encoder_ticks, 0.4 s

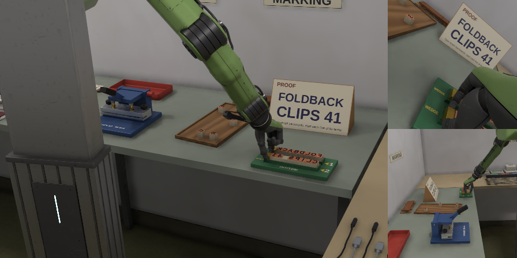R joints -40 46 72 0 56, 188 -526 42, 1 -6 -100, 95 -30 2, 9, tips 15 29 124, 15 64 126, 7 44 73, -10 40 65. Torso joints 923. Base. Camera -1328 -757 813, 87 27 -41, 26 -96 -6
1587,2570,2862,2048,2688,9,15,29,124,15,64,126,7,44,73,-10,40,65,923,0,0,2048

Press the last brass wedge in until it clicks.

1579,2578,2873,2043,2697,0,15,33,123,15,59,125,7,43,71,-10,40,63,923,0,0,2048
